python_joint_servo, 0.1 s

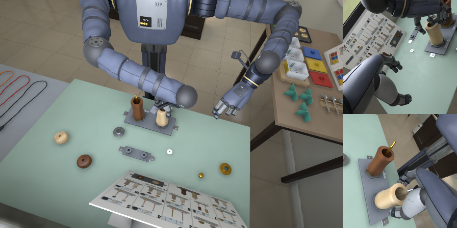R joints 82 -9 -95 59 109 -111 -138, 436 63 127, -1 1 -100, -87 -49 0, 58, tips 15 10 124, 24 83 125, 6 83 125, -10 40 66, -22 39 59. L joints 102 79 -108 114 102 -49 -21, 472 299 192, 0 0 -100, -64 77 0, 66, tips 15 -6 124, 24 -87 125, 7 -87 126, -10 -40 66, -21 -39 60. Torso joints 770. Base. Camera 847 41 711, -55 8 -83, 1 100 9
right.servo_j([1.426, -0.157, -1.652, 1.022, 1.909, -1.937, -2.415])
right.gripper.move(0.058)
right.move_thumb(0.015, 0.010, 0.124)
right.move_index(0.024, 0.083, 0.125)
right.move_middle(0.006, 0.083, 0.125)
right.move_ring(-0.010, 0.040, 0.066)
right.move_little(-0.022, 0.039, 0.059)
left.servo_j([1.785, 1.378, -1.882, 1.986, 1.785, -0.849, -0.371])
left.gripper.move(0.066)
left.move_thumb(0.015, -0.006, 0.124)
left.move_index(0.024, -0.087, 0.125)
left.move_middle(0.007, -0.087, 0.126)
left.move_ring(-0.010, -0.040, 0.066)
left.move_little(-0.021, -0.039, 0.060)
torso.move(0.770)
base.move(0.000, 0.000, 0.000)

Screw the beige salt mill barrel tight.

right.servo_j([1.479, -0.219, -1.743, 1.088, 1.777, -2.001, -2.780])
right.move_thumb(0.015, 0.011, 0.124)
right.move_little(-0.021, 0.039, 0.059)
left.servo_j([1.786, 1.378, -1.881, 1.986, 1.786, -0.850, -0.371])
left.move_thumb(0.016, -0.006, 0.124)
left.move_little(-0.021, -0.039, 0.059)
